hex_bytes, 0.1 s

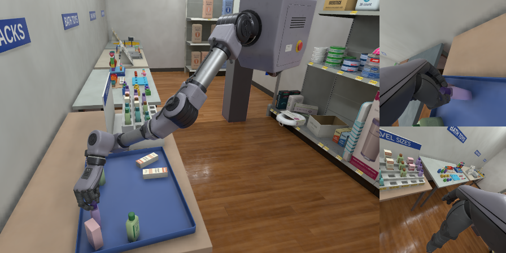R 219 274 1500, 0 100 0, -70 0 72, 96, tips 15 -12 123, 26 105 124, 5 106 125, -16 106 122, -40 102 103. L -328 625 629, 22 97 -12, 46 0 89, 17, tips 15 -29 124, 22 -60 125, 5 -61 125, -11 -40 66, -27 -38 59. Base. Camera 742, 1 44 90, 100 -3 0

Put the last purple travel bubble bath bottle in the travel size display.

800800800800800800000800800800800800800800800800800800800800800800800800800800800800FFF8007E47F780080F7FF8008117FC8008008008008007F3800800800
